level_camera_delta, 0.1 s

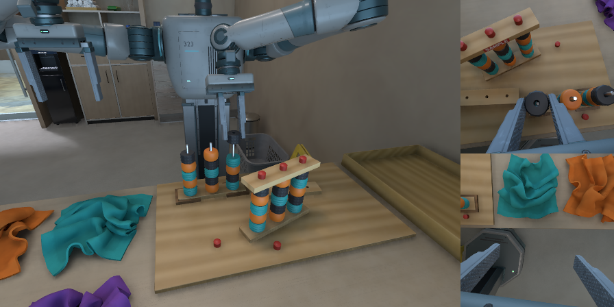R -413 183 628, 0 100 0, -99 0 -11, 128. L 14 290 631, 9 91 -39, -97 0 -24, 40. Base. Camera 495, 1 48 87, 100 -2 0

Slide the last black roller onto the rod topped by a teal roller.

R500500500500500500500 L500502500500500500490 B500500500
